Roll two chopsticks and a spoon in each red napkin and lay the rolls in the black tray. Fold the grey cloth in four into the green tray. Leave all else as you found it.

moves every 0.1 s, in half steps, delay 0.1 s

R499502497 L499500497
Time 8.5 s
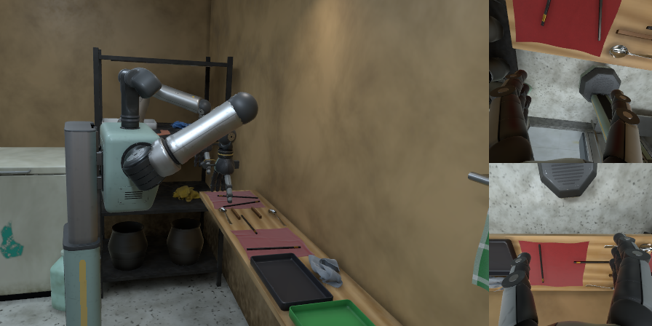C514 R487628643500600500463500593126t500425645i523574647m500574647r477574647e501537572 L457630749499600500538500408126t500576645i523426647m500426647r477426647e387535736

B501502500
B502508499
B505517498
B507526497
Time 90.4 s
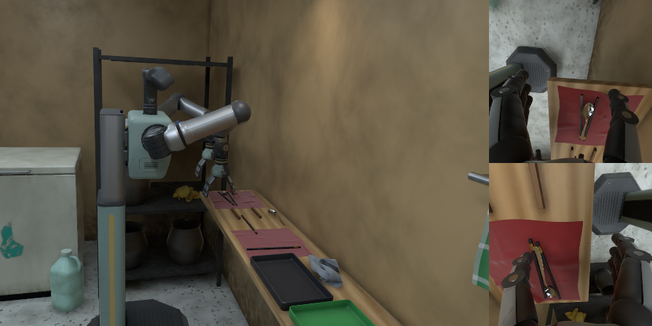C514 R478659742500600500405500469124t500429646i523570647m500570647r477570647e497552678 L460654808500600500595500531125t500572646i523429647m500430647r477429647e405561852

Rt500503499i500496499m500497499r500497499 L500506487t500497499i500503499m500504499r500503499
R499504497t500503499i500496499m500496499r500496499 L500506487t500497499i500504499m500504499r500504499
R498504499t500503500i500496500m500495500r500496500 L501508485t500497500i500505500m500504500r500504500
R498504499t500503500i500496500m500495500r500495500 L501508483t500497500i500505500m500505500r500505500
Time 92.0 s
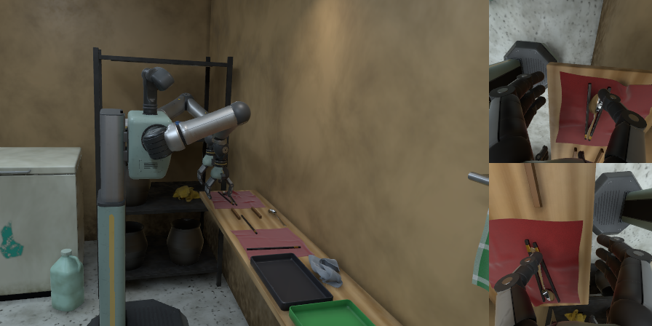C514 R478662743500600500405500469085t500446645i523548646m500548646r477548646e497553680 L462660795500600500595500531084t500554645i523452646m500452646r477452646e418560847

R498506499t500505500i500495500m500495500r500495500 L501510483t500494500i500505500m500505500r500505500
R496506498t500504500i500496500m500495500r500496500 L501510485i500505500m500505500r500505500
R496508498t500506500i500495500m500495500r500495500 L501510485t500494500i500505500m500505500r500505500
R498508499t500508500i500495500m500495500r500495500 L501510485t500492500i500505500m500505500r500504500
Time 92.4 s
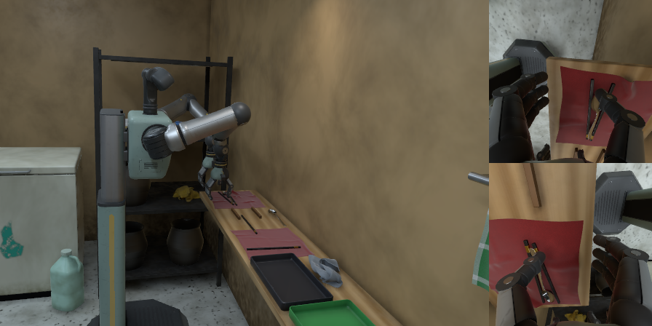C514 R478663743500600500405500469074t500450645i523543646m500542646r477543646e497554681 L463662792500600500595500531074t500549645i523458646m500458646r477458646e422560845

R498506499t500506500i500495500m500495500r500495500 L500510487t500495500i500505500m500505500r500505500
R496506498t500507500i500495500m500495500r500496500 L502510487t500496500i500504500m500504500r500504500
R496506498i500495500m500495500r500495500 L502510487t500495500i500505500m500505500r500505500
R499508497t500505500i500496500m500496500r500495500 L501510489t500495500i500504500m500504500r500505500
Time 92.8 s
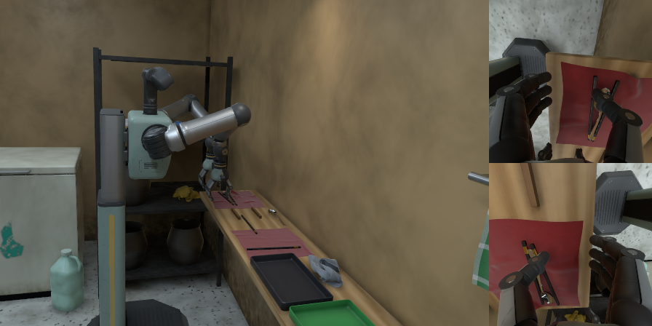C514 R477664743500600500405500469061t500458645i523537646m500537646r477537646e498555681 L463664789500600500595500531063t500543645i523463646m500463646r477463646e425561844

R499508497t500505500i500495500m500495500r500495500 L501512489t500494500i500505500m500505500r500505500
R498508499t500505500i500495500m500496500r500496500 L498512490t500495500i500505500m500505500r500505500
R498508499t500505500i500495500m500495500r500495500 L499510493t500495500i500505500m500505500r500505500
R498510499t500505500 L499510493t500495500
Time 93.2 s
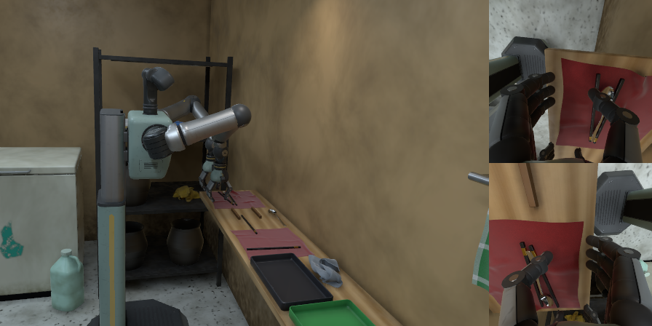C514 R478666743500600500405500469051t500463645i523532646m500532646r477532646e498556682 L463667787500600500595500531051t500537645i523468646m500468647r477468647e428562843

R496512498t500505500i500497500m500496500r500496500 L499512493t500495500i500504500m500504500r500503500e510498494
R497514496t500505500 L499514493t500495500r500502500
R499514497t500502500i500499500m500499500r500499500 L501512494t500495500i500503500m500503500r500503500
R498514499t500505499i500497500m500497500r500497500 L498512495t500499500i500501500m500501500r500501500
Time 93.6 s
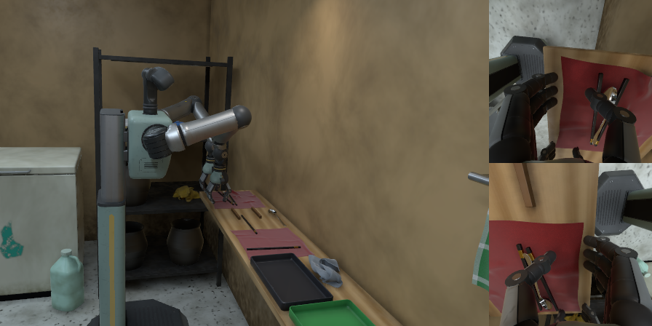C514 R477668743500600500405500469042t500468645i523528646m500528646r477528646e498558682 L464669786500600500595500531041t500531645i523473646m500473646r477472647e430563841

R498512499t500503500i500498500m500498500r500498500 L497510496t500496499i500502500m500502500r500502500
Rt500502500i500499500m500499500r500499500 L498506499t500498500i500501500m500501500
Rt500505499i500498500m500498500r500498500 Lt500498500r500501500
Rt500501500i500501500m500500501r500500501 L499502497t500495500i500502500m500502500r500502500
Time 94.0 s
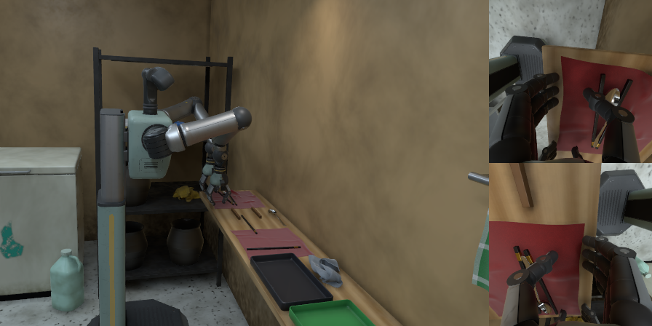C514 R477670743500600500405500469037t500472645i523526646m500526646r477526646e498559683 L463671786500600500595500531037t500529645i523474646m500474646r477474647e431564841

Rt500504499i500498500m500498500r500498500 Lt500499500i500501500m500501500r500501500
Rt500499500i500500501m500501500r500501500 Li500499500m500499500r500499500
R499504497499500502500 L498504499i500499500m500499500r500499500
R499506497m500501500r500501500 L498506499499500502500
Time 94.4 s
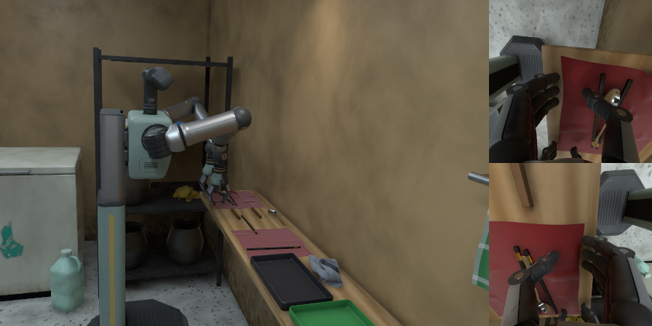C514 R477670743500600500405500469034t500473644i523526647m500525647r477525647e498559683 L464671786500600500595500531035t500527645i523474646m500474646r477474646e431564841

R498510499499500502500 L498508499
R498510499498500504500 L499510497500500504500
R498508499 L499510497
R501508498501500503500 L501508498499500502500
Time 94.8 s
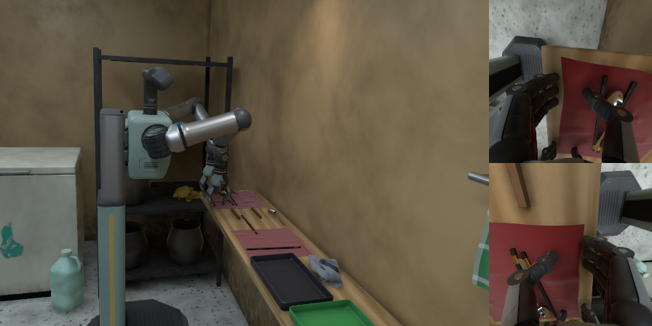C514 R477672743497600499405497469036t500472644i523526647m500526647r477526647e499560683 L464673786497600500595503531035t500527645i523474646m500474646r477474647e432565841

L498506499
Rt500500501
Ri500500499
hold
Rt500501501i500498500m500498500r500498500 Lt500500501i500501500m500501500r500502500
Rt500502500i500498500 Lt500499500r500501500
Rt500506498i500496499m500496499r500496499 Lt500494499i500503499m500503499r500503499
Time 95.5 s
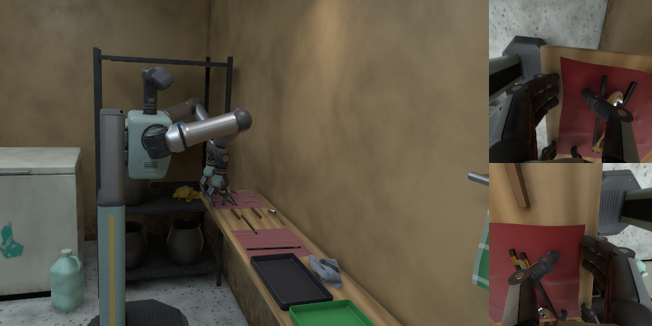C514 R477672743497600499405497469035t500473645i523526646m500526647r477526647e499561683 L464673786497600499595503531035t500527644i523474646m500474646r477474646e432565841

Rt500501500i500499500m500499500r500499500 Lt500500501i500500501m500500501r500501500
Rt500501500i500499500m500499500r500499500 Lt500497500i500502500m500502500r500502500
Rt500501500 Lt500501501i500500501m500500501r500500501
Rt500505499i500497499m500497499r500497499 Lt500499500i500501500m500501500
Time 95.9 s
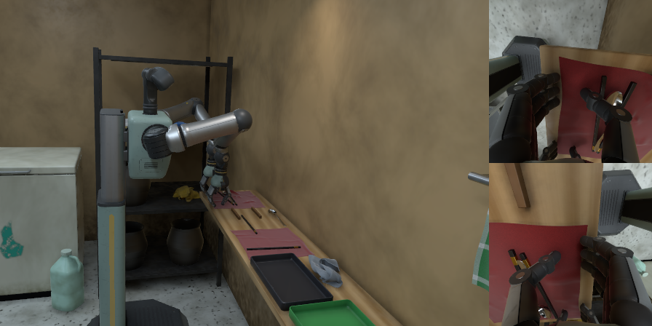C514 R477672743497600499405497469030t500476644i523523646m500524646r477524646e499561683 L464673786497600499595503531032t500525644i523476647m500476647r477476646e432565841

Rt500510498i500495499m500495499r500495499 Lt500495499i500503499m500503499r500503499
Rt500509498m500495499r500495499 Lt500498501i500503500m500503500r500503500
Rt500509497i500495499m500495499r500495499 Lt500499501i500502500m500502500r500502500
Rt500495502i500501501m500501501r500501501 Lt500496499i500503499m500503499r500503499
